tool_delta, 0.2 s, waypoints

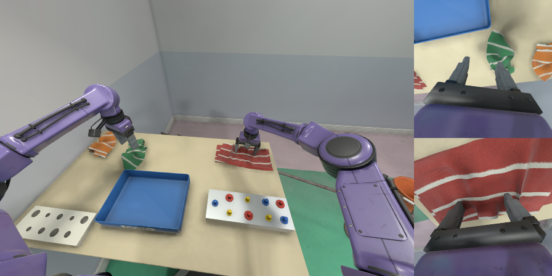R 211 582 496, 0 100 0, -98 0 21, 90. L -334 425 408, 0 100 0, -90 0 43, 59. Base. Head 3 44. Camera 1396, 0 69 72, 100 0 0

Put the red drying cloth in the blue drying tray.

R505502494500500499496 L499500500 B500500500
